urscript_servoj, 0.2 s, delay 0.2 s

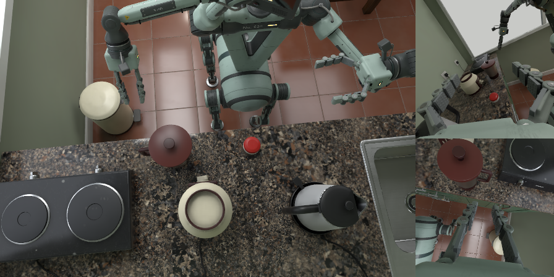R joints 156 -18 100 108 58 82 95, 405 -460 220, 51 -1 -86, -1 -100 1, 36. L joints 69 38 -11 106 -61 74 -27, 468 87 340, 9 -99 -7, -97 -7 -25, 116. Torso joints 280. Camera 785 -258 1052, -26 2 -97, 10 100 -1
servoj([2.7194, -0.3214, 1.7438, 1.8895, 1.0068, 1.4275, 1.6665]) # right
rq_move(176) # right
servoj([1.1993, 0.6662, -0.1976, 1.8510, -1.0635, 1.2904, -0.4775]) # left
rq_move(0) # left
set_torso([0.280])

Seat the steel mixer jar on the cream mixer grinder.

servoj([2.7400, -0.2683, 1.8572, 2.1170, 1.3632, 1.2256, 1.3823]) # right
servoj([1.1985, 0.6661, -0.1975, 1.8509, -1.0636, 1.2903, -0.4780]) # left
